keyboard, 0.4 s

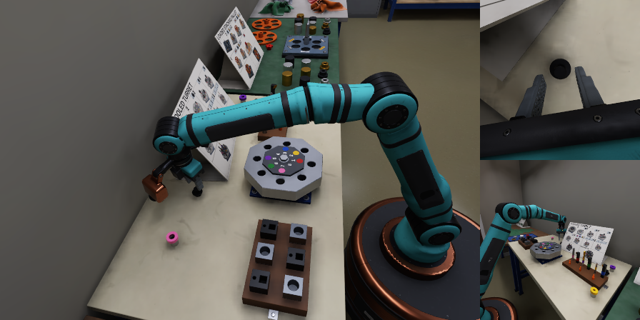R -203 710 643, 10 99 11, 75 0 -66, 42. Camera 1573, -5 69 72, 100 7 0

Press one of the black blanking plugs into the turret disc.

> f3
